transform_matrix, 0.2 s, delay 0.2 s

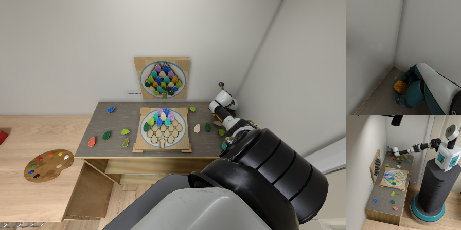R 301 -747 20, 33 -18 -93, -54 -84 -3, 28, tips 15 17 124, 15 77 125, 7 44 74, -10 40 66, -21 39 60. Base. Head -40 52. Camera 47 -55 746, 47 -39 -79, -64 -77 0
matrix: 0.776 -0.539 0.328 0.301 -0.510 -0.842 -0.177 -0.747 0.371 -0.031 -0.928 0.020; gripper: 0.028; thumb: 0.015 0.017 0.124; index: 0.015 0.077 0.125; middle: 0.007 0.044 0.074; ring: -0.010 0.040 0.066; little: -0.021 0.039 0.060
base: 0.000 0.000 0.000
head: -0.699 0.907

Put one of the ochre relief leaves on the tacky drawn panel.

matrix: 0.777 -0.538 0.328 0.302 -0.509 -0.842 -0.176 -0.746 0.371 -0.030 -0.928 0.014; ring: -0.010 0.040 0.065
head: -0.698 0.906
